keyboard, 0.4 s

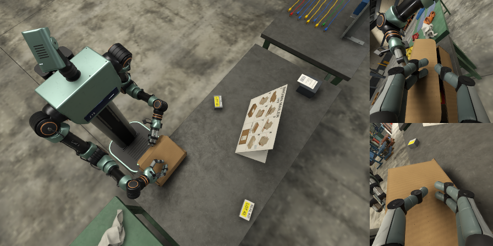R -192 1155 254, 51 57 64, 42 49 -77, 12, tips 0 -15 145, 12 14 147, -12 14 146. L -274 1147 382, -27 34 -90, -49 76 43, 11, tips 0 15 145, 12 -14 146, -12 -14 147. Base. Camera 2093, -5 91 40, 100 6 0

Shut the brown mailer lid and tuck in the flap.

R> a3 f4 w3 k2 l3 x1 L> d11 f32 s9 k11 l14 middle 0 -1 0
